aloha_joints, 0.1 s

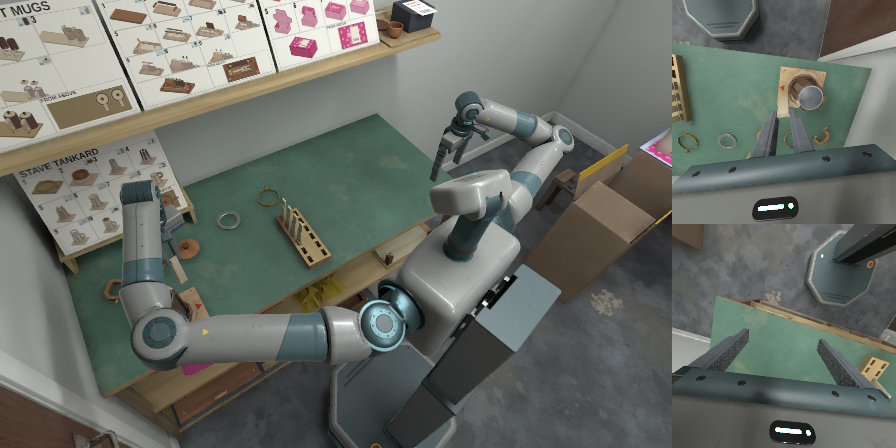R joints 51 89 -24 136 -71 109 -130, 336 -447 297, 0 0 -100, 0 100 0, 128. L joints 106 58 -95 86 98 -98 34, 630 455 295, 1 0 -100, -9 100 0, 21. Torso joints 752. Base. Camera -87 575 1226, 42 -46 -78, -69 -72 6
[1.855, 1.008, -1.660, 1.499, 1.706, -1.718, 0.590, 0.17, 0.882, 1.553, -0.415, 2.368, -1.234, 1.897, -2.277, 1.00, 0.752, 0.000, 0.000, 0.000]

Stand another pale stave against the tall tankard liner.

[1.850, 0.935, -1.678, 1.200, 1.677, -1.722, 0.159, 0.00, 0.878, 1.557, -0.419, 2.370, -1.237, 1.890, -2.280, 1.00, 0.754, 0.000, 0.000, 0.001]
